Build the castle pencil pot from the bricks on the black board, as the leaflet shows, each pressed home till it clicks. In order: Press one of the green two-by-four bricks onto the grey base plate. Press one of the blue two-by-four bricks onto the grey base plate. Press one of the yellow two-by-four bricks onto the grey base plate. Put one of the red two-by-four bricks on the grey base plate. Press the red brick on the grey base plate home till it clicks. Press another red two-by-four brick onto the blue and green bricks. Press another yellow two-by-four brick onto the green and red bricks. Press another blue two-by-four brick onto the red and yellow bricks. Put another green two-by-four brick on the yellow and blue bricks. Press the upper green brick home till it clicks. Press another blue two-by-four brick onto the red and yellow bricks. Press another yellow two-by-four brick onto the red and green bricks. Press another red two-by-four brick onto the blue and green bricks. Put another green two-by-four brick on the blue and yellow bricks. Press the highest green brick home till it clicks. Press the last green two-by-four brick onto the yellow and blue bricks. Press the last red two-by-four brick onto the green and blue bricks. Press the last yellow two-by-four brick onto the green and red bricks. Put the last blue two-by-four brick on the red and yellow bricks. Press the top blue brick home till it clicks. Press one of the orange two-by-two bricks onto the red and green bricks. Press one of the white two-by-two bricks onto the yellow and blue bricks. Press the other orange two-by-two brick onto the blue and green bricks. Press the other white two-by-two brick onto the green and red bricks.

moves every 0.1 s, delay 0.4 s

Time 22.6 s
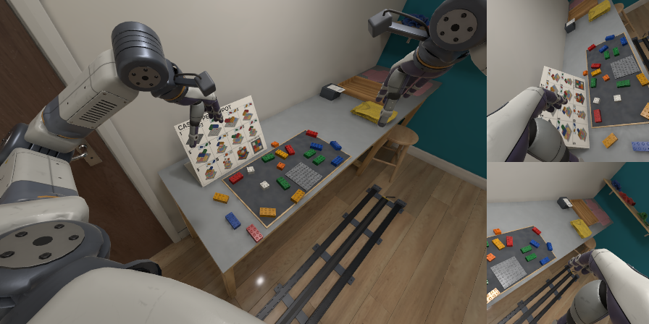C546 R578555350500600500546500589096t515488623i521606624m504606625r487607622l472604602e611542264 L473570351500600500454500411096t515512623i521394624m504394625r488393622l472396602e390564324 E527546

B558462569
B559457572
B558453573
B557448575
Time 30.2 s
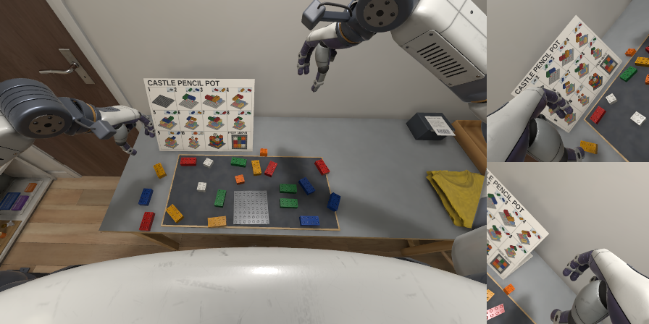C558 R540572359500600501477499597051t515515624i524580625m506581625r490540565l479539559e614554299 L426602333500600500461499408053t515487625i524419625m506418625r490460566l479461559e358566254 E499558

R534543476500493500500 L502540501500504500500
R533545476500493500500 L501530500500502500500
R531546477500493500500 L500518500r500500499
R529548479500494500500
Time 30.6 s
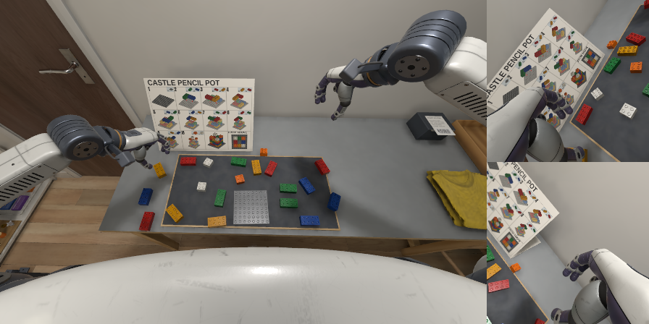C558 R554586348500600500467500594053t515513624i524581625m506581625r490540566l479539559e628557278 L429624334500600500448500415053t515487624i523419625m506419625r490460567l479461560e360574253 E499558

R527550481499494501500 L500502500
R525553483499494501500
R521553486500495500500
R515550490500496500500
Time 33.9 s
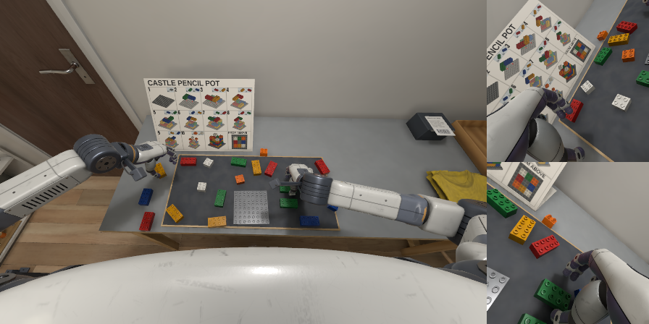C558 R541657328500600500507500600054t515512624i524581625m506581625r490540566l479539560e616594273 L429637334500600500445500417053t515487625i523419625m506419625r490460566l479461560e362579253 E499558

R500509500t500504500i500495500m500495500
R500505500t500504500i500495500m500495500
Rt500504500i500495500m500495500
R500501500t500504500i500495500m500495500
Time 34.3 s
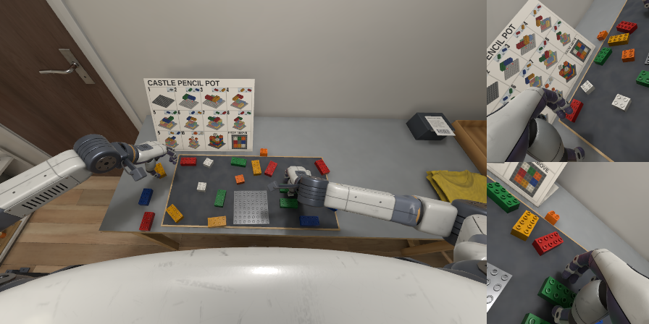C558 R540662328500600500507500600042t515518624i524575625m506575625r490540566l479539560e615595274 L429637334500600500445500417053t515487625i523419625m506419625r490460566l479461560e362579253 E499558

R500500500t500505500i500495500m500495500
Rt500504499i500498499m500498499
Rt501513497i499494498m500495498r500500497l500500498
R500496500t502522494i498490497m500491496l501500497
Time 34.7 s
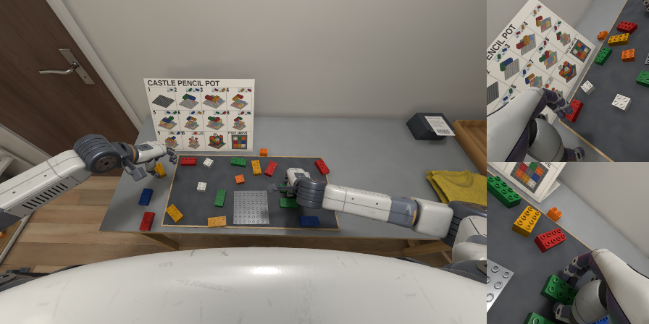C558 R540665328500600500507500600031t515523624i524568626m506569625r490540566l479539560e614596273 L429637334500600500445500417053t515487625i523419625m506419625r490460566l479461560e362579253 E499558

R500489500t502523493i498489497m500490496r500500497
R494481496t502523493i499488497m500489496r500500497l501501497
R483477489r500500497
R469479480500499500500r500500497l500500498
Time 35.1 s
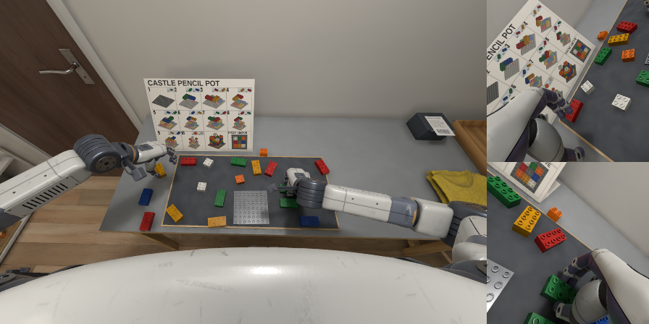C558 R540665328500600500507500600028t515524624i524566625m506567625r490540565l478539559e614596273 L429637334500600500445500417053t515487625i523419625m506419625r490460566l479461560e362579253 E499558

R457486473500498500500r500500497l500500498e475521512
R451493469500497500500
R448497467500497500500i498488496r500501497l500501498 L500500500
R448500466
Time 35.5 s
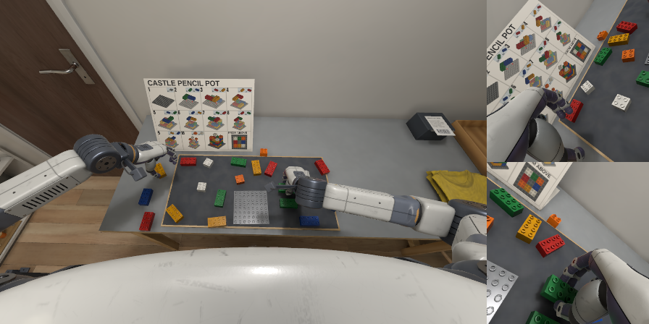C558 R536658325500600500507500600026t516525624i524566625m507567625r490540561l479540555e614596274 L429637334500600500445500417053t515487625i523419625m506419625r490460566l479461560e362579253 E499558

R448503466500498500500e452531505
R453507470500498500500m499489496r499501499l500501499e455526503
R462510477500497500500e465519500
R475512484e477514497
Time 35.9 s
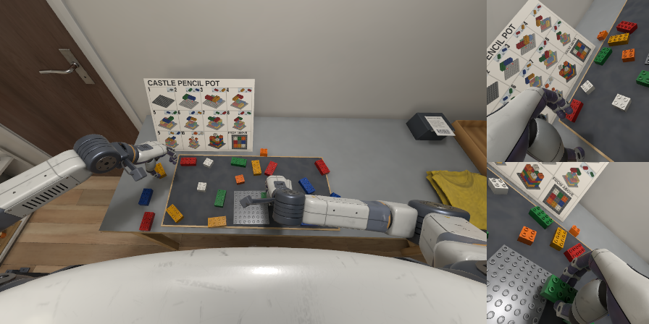C558 R518655314500600500503500600026t516525624i524566625m507566625r491541558l479541553e603606278 L429637334500600500445500417053t515487625i523419625m506419625r490460566l479461560e362579253 E499558

R488511492r500502499l500500499
R498508498
hold
hold
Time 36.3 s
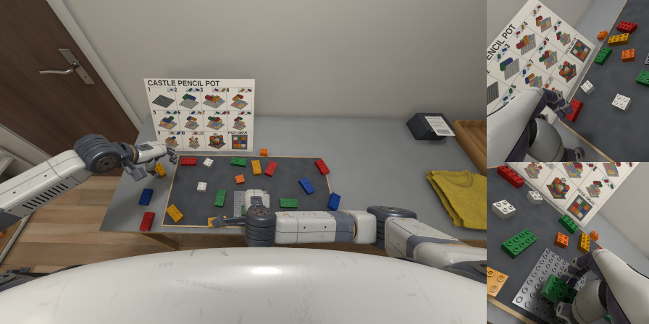C558 R501658303500600500500500600026t516525624i524566625m507566625r490542557l478542552e586616279 L429637334500600500445500417053t515487625i523419625m506419625r490460566l479461560e362579253 E499558

hold
R499502501
R499504502
R499505502
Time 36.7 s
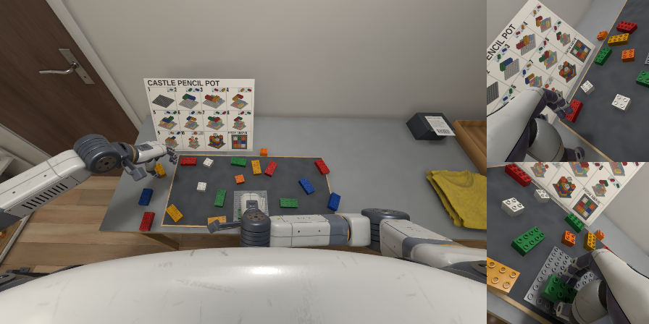C558 R500660302500600500500500600026t516525624i524566625m507566625r490543556l478542551e583618278 L429637334500600500445500417053t515487625i523419625m506419625r490460566l479461560e362579253 E499558

R500504501
R500503500
R500503500
R500502500
hold
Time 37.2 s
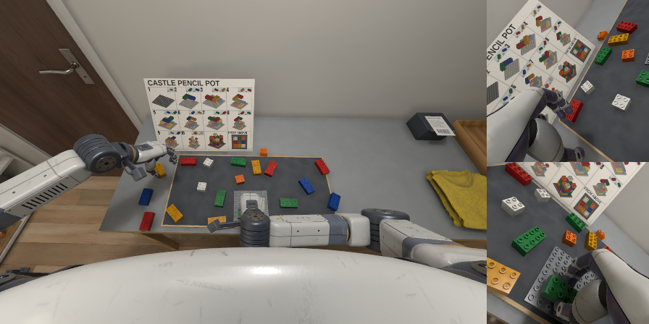C558 R499661302500600500500500600026t516525624i524566625m507566625r490543556l478542551e583618278 L429637334500600500445500417053t515487625i523419625m506419625r490460566l479461560e362579253 E499558

hold
R500505500t504533487i498483494m499484493
R500509500t505541482i497479492m499480491
R500512500t505542481i497478492m499479491
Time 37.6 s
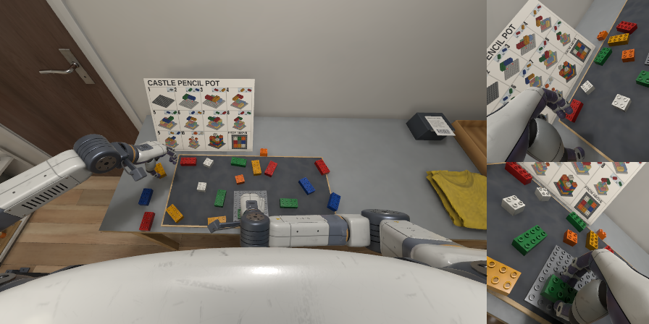C558 R499662303500600500500500600026t516525624i524566625m507566625r490543556l478542551e583618278 L429637334500600500445500417053t515487625i523419625m506419625r490460566l479461560e362579253 E499558

R500514500
R500515500m498480491
R500515500
hold
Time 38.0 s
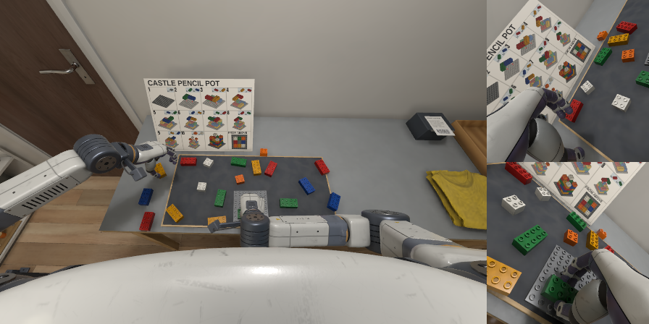C558 R499663303500600501500499600025t516526624i524565625m507566624r490543556l478542551e583618278 L429637335500600500445500417053t515487625i523419625m506419625r490460566l479461560e362579253 E499558

hold
hold
hold
hold
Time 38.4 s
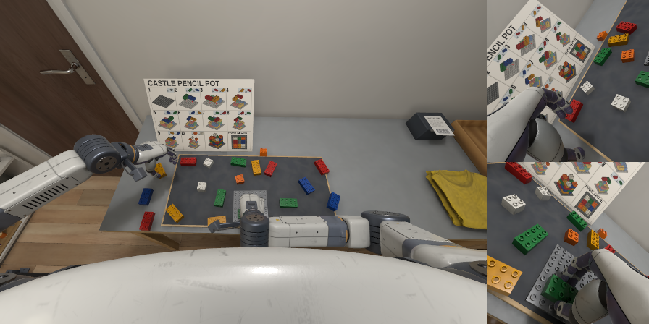C558 R499664303499600501500499600025t515525624i524565625m506565624r490543556l478542551e583619278 L429637335500600500445500417053t515487625i523419625m506419625r490460566l479461560e362579253 E499558

R501507499t502523493i498489497m500490497
R501501499t500501500i500499500m500499500
R500500499t500498500i500502500m500502500
R500500499t500496500i500504500m500504500e500498503
Rt500491499i500510500m500510500r500499502l500499501
R501497500t500487500i500517500m500517501r500496504l501498505
R501489500t500492500i499511500m500511501r500499505l500499504
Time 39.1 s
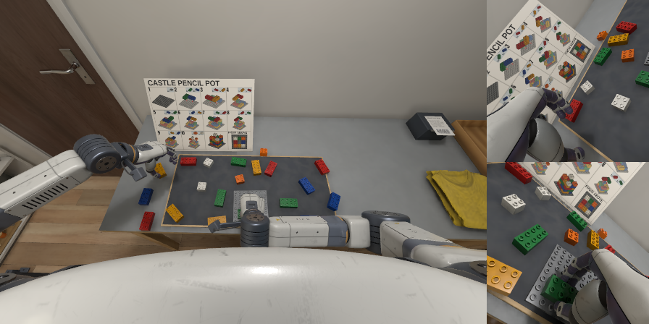C558 R499664303500600501500499600027t515524624i524565625m507566624r490543556l478542551e583619277 L429637334500600500445500417053t515487625i523419625m506419625r490460566l479461560e362579253 E499558

R503478502500499500500r500499503l501498504
R514470505500496500500r500501504l501499504
R528467510500493500500t500501500m500499500l501500504e533477509 L500500499500501500500
R542471515500492500500r500501503e549467507 L497497498500505500500
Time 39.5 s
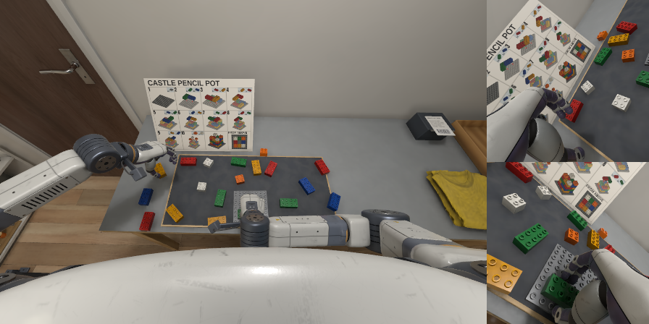C558 R499664302500600500500500600047t515515624i525577625m506577625r490541558l478540552e583618278 L429637334500600500445500417053t515487625i523419625m506419625r490460566l479461560e362579253 E499558

R548475518499491500500r500500502e557459501 L493496496500510500500
R551480518499491500500l500500501e560454493 L486498493500517500500
R551482518500490500500r500499501e559449486 L479502489500523500500
R552484518500490500500r500499501e556445480 L474507487500527500500
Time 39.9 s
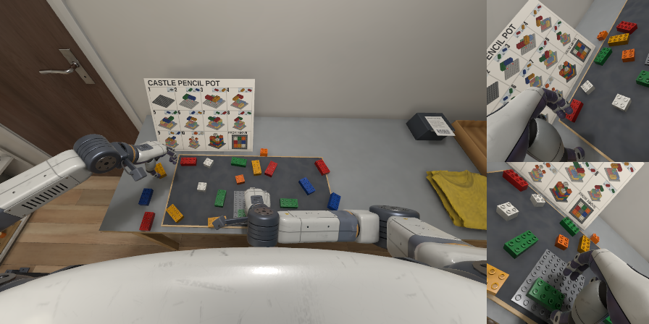C558 R504654304500600500495500600055t515512624i524582625m506582625r490541563l479539558e589614280 L429637334500600500444500417053t515487625i523419625m506419625r490460566l479461560e362579253 E499558

R552486519500491500500e550444475 L473510487500528500500
R553487519500491500500e544443471 L473514486500528500500
R553489519500491500500e537445468 L472517486500528500500
R553490519500491500500e530447467 L473520486500529499500
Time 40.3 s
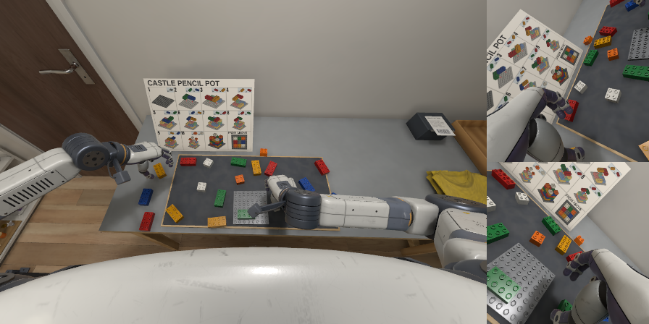C558 R526644312500600500481500598054t515512624i523582625m506581625r490541565l479539560e616592276 L423637331500600500426500433053t515487625i523419625m506419625r490460566l479461560e359571250 E499558

R554491519500491500500 L474523486500529499500
R554492519500490501500 L477527488500527500500
R553493519500490501500 L480528490500523501500
R550495518500491500500 L487526493500517501500
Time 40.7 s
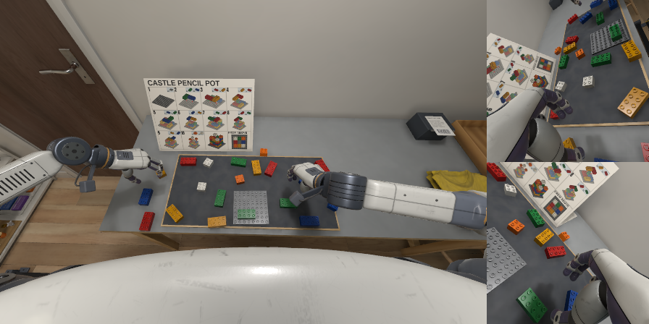C558 R543640318500600500471500596054t515512624i523582625m506581625r490540566l479539560e628576267 L414641326499600500408500460053t515487625i523419625m506419625r490460566l479461560e358569249 E499558

R544498516500491500500 L493520497500510500500
R534501512500493500500 L498512499
R524504509500495500500
R512504504500497500500
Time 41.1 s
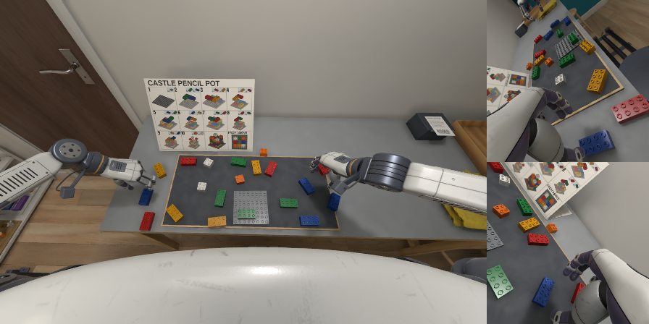C558 R564637325500600500459500591054t515512624i523582625m506581625r490540566l479539560e636559255 L405651322500600500400500494053t515487625i523419625m506419625r490460566l479461560e360575251 E499558

R504502502
R500500500
hold
hold
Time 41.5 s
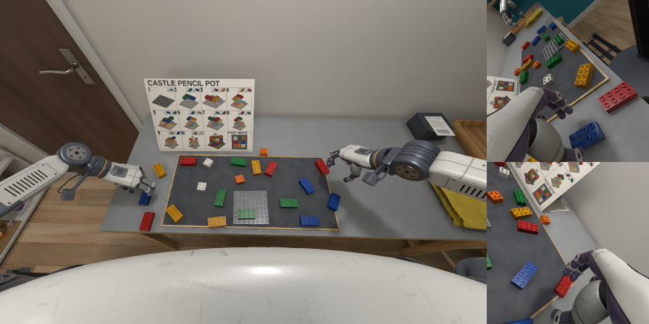C558 R578637330500600500450500587054t515512624i523582625m506581625r490540566l479539560e637554251 L403656321500600500400500503053t515487625i523419625m506419625r490460566l479461560e362579252 E499558

L498514500500502500500t500495500i500505500m500505500
L496526499500503501500
L497528499t500495500i500505500m500505500
L498519500t500496500i500505500m500505500
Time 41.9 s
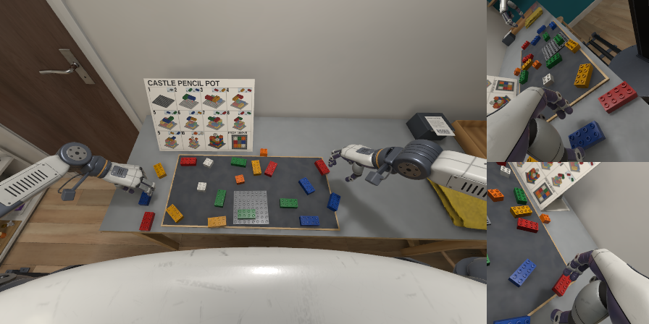C558 R579637331500600500449500586054t515512624i523582625m506581625r490540566l479539560e637554251 L403656321500600500400500503053t515487625i523419625m506419625r490460566l479461560e362579252 E499558

L499511501500500500500t500496500i500505500m500505500
L500507500t500496500i500504500m501505500
L500504500t500496500i500504500m501505500
Lt500495500i500504500m500505500
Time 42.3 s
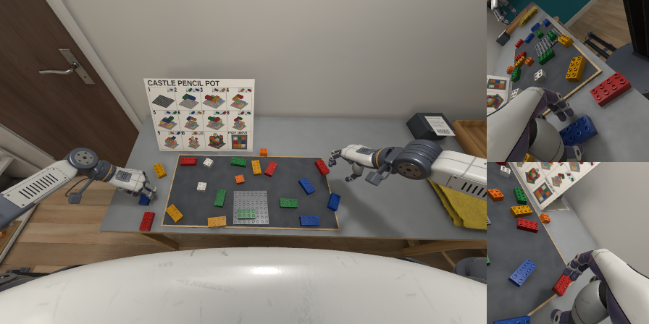C558 R579637330500600500449500586054t515512624i523582625m506581625r490540566l479539560e637554251 L402664321500600500400500505043t515482625i523424625m506424625r490460566l479461560e364583253 E499558

Lt500495500i500504500m500505500
Lt500498500i500504500m500502500
Lt500496499i500501500m500502499
L500499500t501487497i499505499m499506498r500500498l500500498
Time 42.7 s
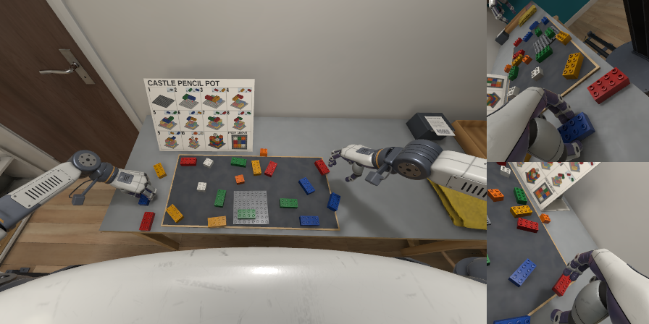C558 R579637331500600500449500586054t515512624i523582625m506581625r490540566l479539560e637554251 L402667321500600500400500505032t515477625i523430625m507431625r490460566l479461560e365585254 E499558

L500492500t502478493i499508497m499510496r500500497l501500497
L502484500t502476493i499511497m499511496r500500497
L512477500m500512496r500500497l501499497
L526476499i499512497m500512495r500500497
L543479497500499500500r500500497l500500498
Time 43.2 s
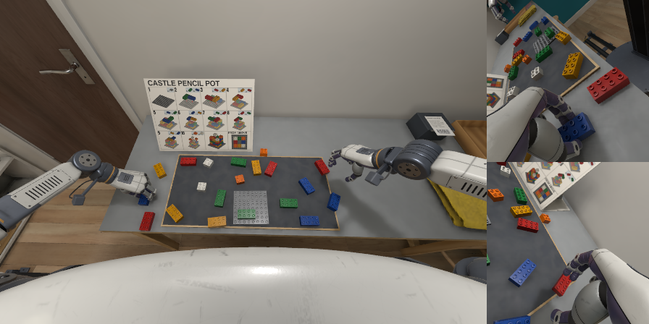C558 R579637331500600500449500586054t515512624i523582625m506581625r490540566l479539560e637554251 L402667321500600500400500505028t515475625i523432626m506433625r490460565l478461560e365585254 E499558

L553485496r500500497l500500498
L560490496500499499500e506509510
L560492497500499499500r500499497l500499498
L561493497
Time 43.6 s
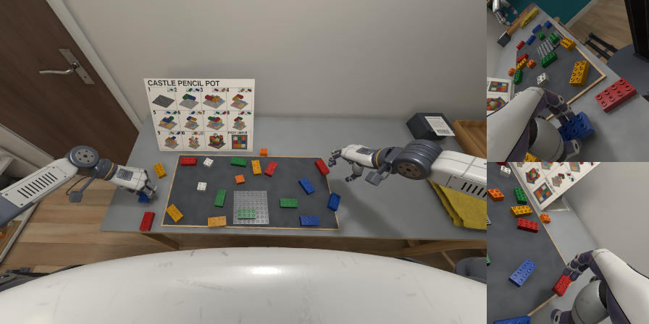C558 R579637331500600500449500586054t515512624i523582625m506581625r490540566l479539560e637554251 L406660321500600500400500505026t515474624i524433625m506433625r490460561l479460556e363582253 E499558

L561494496500499500500
L560495496500499500500r500499499l500499498
L561495496
L561497496500499499500
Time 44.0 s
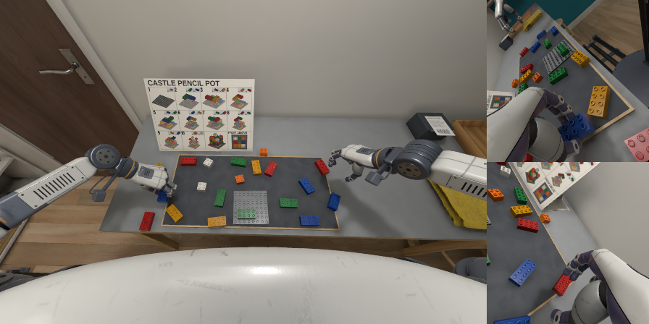C558 R579637331500600500449500586054t515512624i523582625m506581625r490540566l479539560e637554251 L427655319500600500400500504026t515474624i524433625m506433625r490460558l479460553e365584256 E499558

L560498497r499498499
L561498497500498500500
L560499496
L561500496
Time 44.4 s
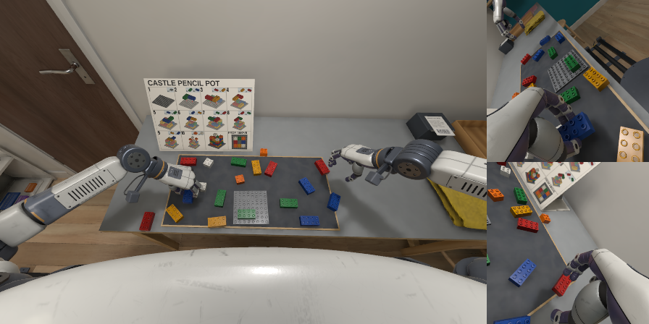C558 R579637331500600500449500586054t515512624i523582625m506581625r490540566l479539560e637554251 L451653318500600500400500503026t515474624i524433625m506433625r490459557l478459551e372594263 E499558

L558502496
L550505497501499499500
L538508497
L522509498
